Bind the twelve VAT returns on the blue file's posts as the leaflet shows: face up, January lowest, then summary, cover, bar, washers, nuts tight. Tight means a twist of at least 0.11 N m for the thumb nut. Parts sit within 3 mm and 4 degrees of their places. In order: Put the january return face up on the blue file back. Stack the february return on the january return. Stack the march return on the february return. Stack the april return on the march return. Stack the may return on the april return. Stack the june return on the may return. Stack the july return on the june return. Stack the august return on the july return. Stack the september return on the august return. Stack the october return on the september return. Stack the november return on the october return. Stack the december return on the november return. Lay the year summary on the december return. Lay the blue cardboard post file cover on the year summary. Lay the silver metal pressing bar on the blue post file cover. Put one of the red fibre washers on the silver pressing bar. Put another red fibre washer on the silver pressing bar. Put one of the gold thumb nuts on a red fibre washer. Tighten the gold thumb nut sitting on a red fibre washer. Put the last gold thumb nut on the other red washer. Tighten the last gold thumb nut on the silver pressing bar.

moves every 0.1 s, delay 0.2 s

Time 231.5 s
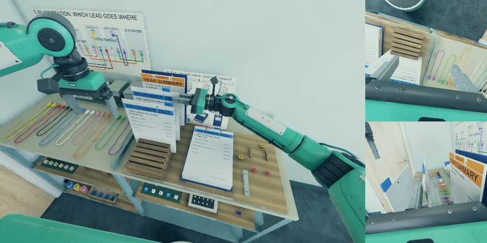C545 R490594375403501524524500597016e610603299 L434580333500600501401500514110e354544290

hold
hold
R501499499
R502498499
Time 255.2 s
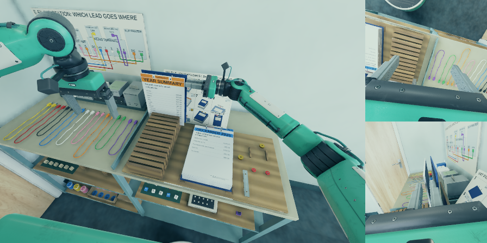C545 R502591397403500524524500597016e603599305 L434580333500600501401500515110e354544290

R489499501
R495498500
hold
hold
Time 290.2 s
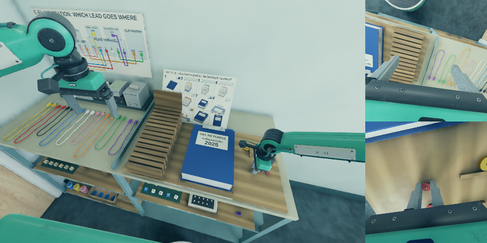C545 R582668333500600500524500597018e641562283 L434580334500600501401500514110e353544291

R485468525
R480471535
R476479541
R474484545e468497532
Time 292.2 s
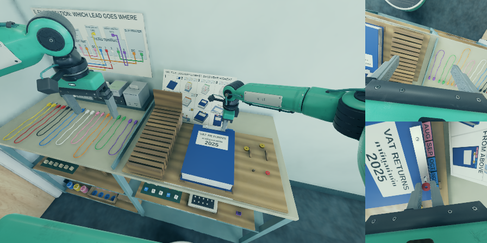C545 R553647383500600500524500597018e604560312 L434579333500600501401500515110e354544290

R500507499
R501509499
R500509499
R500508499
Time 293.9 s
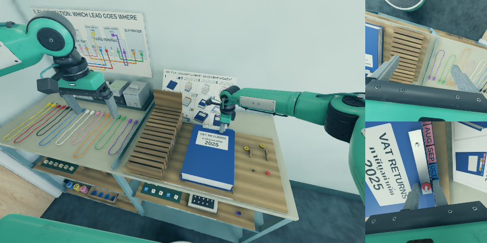C545 R551653383500600500524500597028e602564313 L434579333500600501401500515110e354544290

R521470474
R530481465e537482478
R535497460e538490475
R536510459e537498473
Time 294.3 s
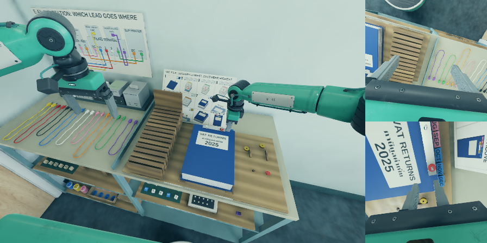C545 R558642376500600500524500597031e611557309 L434580333500600501401500515110e354544290

R536516459
R535518459
R535518459
R535518458
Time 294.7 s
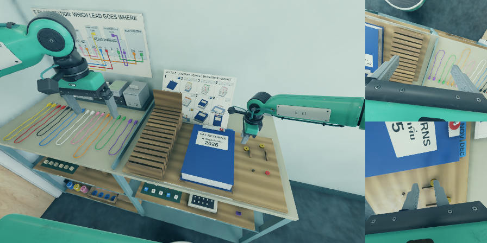C545 R573647358500600500524500597031e628554297 L434580333500600501401500514110e353544290

R534518459
R533517460e523504469
R532516463
R524512472
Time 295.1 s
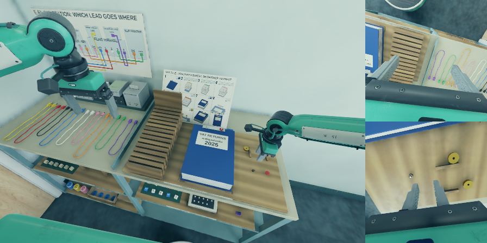C545 R588655341500600500524500597031e642557282 L434580333500600501401500514110e353544290

R515508481
R507503490
hold
hold
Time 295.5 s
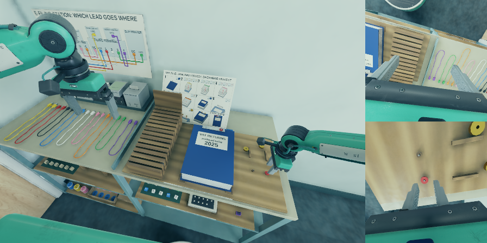C545 R597660330500600500524500597031e650559270 L434580334500600501401500514110e353544291

hold
R499507499
R498514498
R498517498
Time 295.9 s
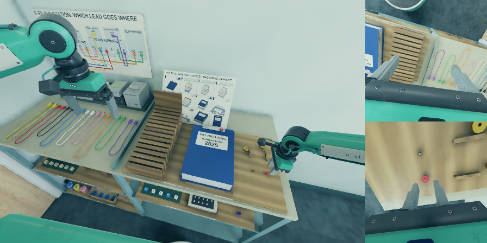C545 R597661330500600500524500597031e650559269 L434580334500600501401500515110e353544291

R498516499
R499510499
hold
R500499499
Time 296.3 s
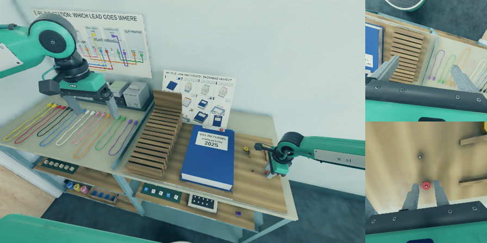C545 R596668329500600499524501597031e649563272 L434580334500600501401500515110e353544290

R500499498501500499469
R500499499
R500499499500500500500
hold
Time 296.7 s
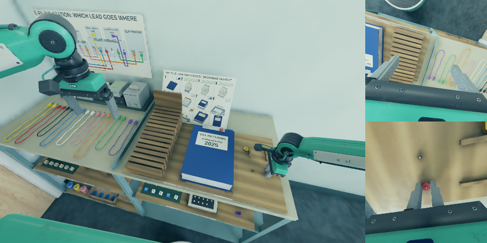C545 R596668330501600500524499597018e649563272 L434580334500600501401500515110e353544291

hold
hold
R497492502
R492483506
R480478517e489490519 Le501500501
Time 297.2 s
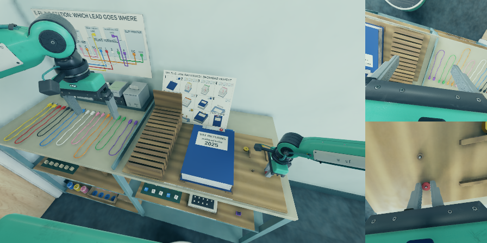C545 R596668330500600500524500597018e649563272 L434580334500600501401500514110e353544291

R470477527e480489531
R464479534
R462483536
R461485536
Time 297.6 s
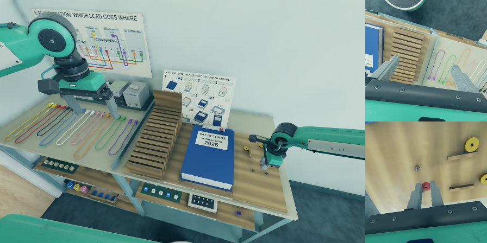C545 R588660337500600500524500597018e644559279 L434580334500600501401500514110e353544291

R461484535
R461483535e464498534
R461484536e462497532
R461484537e460498530
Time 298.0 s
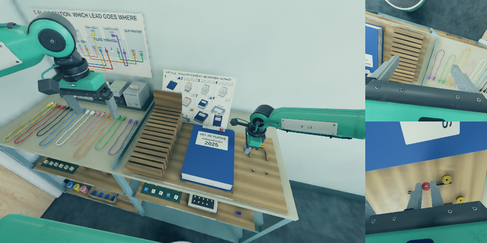C545 R572653353501600500524500597018e631558294 L434580333500600501401500515110e353544290

R462484536
R462483536
R461485535
R463492534
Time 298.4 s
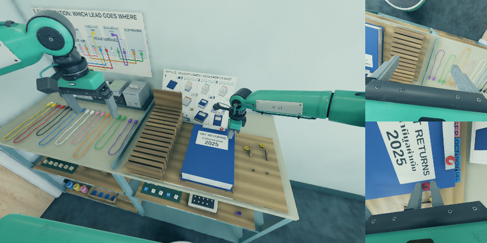C545 R555645369501600500524500597018e614555307 L434579333500600501401500515110e354543290

R466500532
R477509521
R489513510501500501500
R498510503
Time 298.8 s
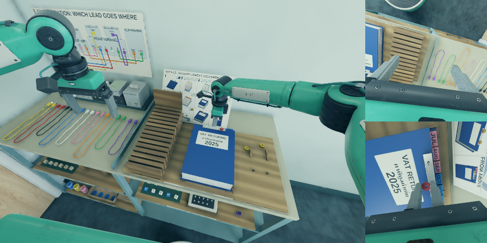C545 R538642385501600499524500597018e594559317 L434579333500600501401500515110e354543290

hold
hold
hold
R498500500
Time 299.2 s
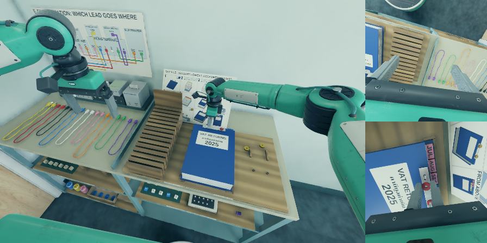C545 R535646388500600500524500597018e590562318 L434579333500600501401500515110e354543290

R495500501
R493501500
R493501500
R496504500
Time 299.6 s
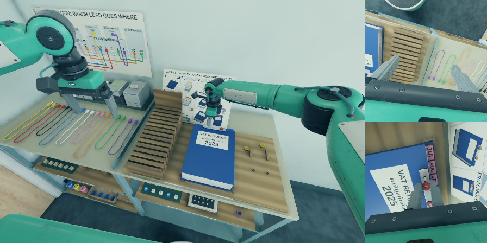C545 R534646388500600500524500597018e588563318 L434579333500600501401500514110e354543290

R500507499
R501509499
R501509499
R501507499
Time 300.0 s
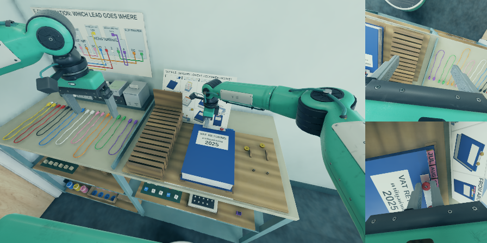C545 R532649389500600500524500597018e586564319 L434579333500600501401500514110e354543290

R500505499
hold
hold
hold
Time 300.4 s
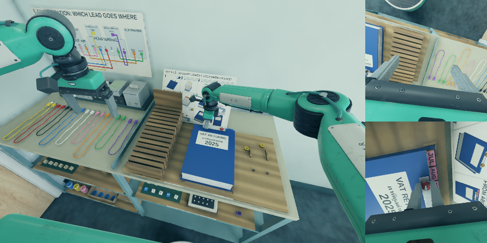C545 R532652389500600500524500597018e585566319 L434579333500600501401500515110e354543290

R501500499500500500510
hold
hold
R500498498
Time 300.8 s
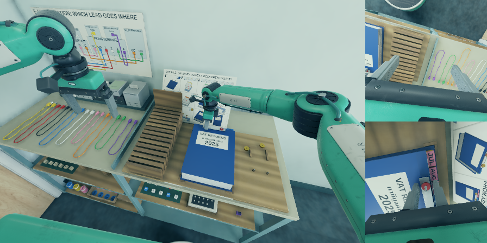C545 R532653389500600500524500597028e585567319 L434579333500600501401500515110e354543290

R502494497
R506487496
R515480492500500500504
R528475485e530480492
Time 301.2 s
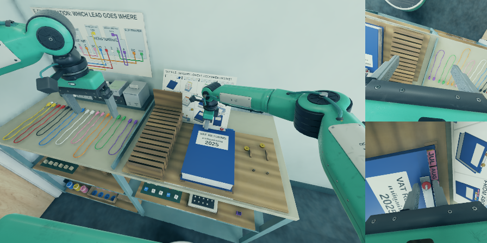C545 R532651388500600500524500597028e586566319 L434579333500600501401500514110e354543290

R540480480e540482486
R547493476e543489482 Le501498501
R550503475
R551506475
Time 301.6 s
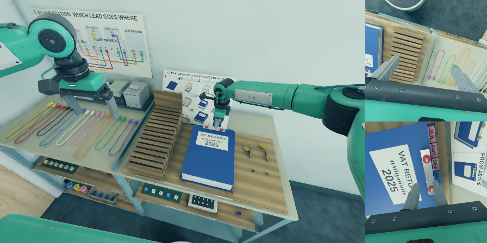C545 R546644382500600500524500597028e599559315 L434580333500600501401500514110e354544290

R550507475
R549510475
R546517477
R540527480
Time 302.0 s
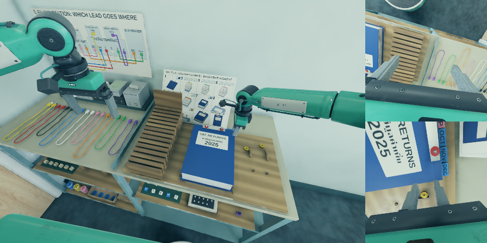C545 R567647372500600500524500597032e618557305 L434580333500600501401500514110e354543290

R529530485e513512489
R516525491
R507514496
R502505498
